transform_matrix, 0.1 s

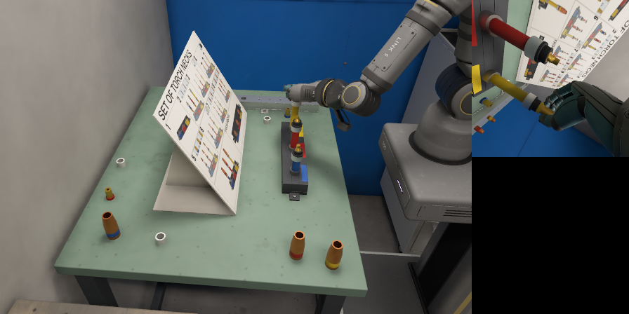R 420 -91 165, 4 -94 -34, 100 4 0, 9, tips 13 27 104, 20 50 105, 5 47 105. Base. Camera 515 743 627, 6 -76 -64, -100 -8 0
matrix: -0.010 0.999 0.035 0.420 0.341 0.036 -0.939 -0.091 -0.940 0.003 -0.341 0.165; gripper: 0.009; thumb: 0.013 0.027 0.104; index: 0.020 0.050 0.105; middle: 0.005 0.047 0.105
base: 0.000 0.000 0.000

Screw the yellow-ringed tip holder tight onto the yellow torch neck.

matrix: -0.010 0.999 0.035 0.420 0.341 0.036 -0.939 -0.089 -0.940 0.003 -0.341 0.165; gripper: 0.000; thumb: 0.015 0.049 0.095; index: 0.018 0.040 0.101; middle: 0.004 0.036 0.100
